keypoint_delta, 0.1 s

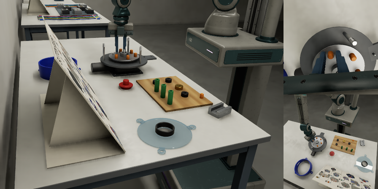R -84 345 1232, 0 100 0, 100 0 6, 23. Base. Camera 431, 2 42 91, 100 -4 0

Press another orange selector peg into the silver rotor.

R500500501500500499500500499 B500500500
